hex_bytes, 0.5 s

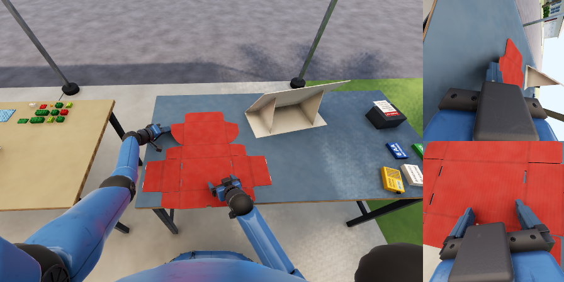R 43 784 348, -25 69 67, 94 0 35, 94. L -231 777 641, 51 51 69, 66 -75 6, 0. Base. Head 0 54. Camera 1585, 0 81 59, 100 0 0

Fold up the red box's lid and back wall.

80080080080080080000C7C292080E5778465D6FFF800800800800800
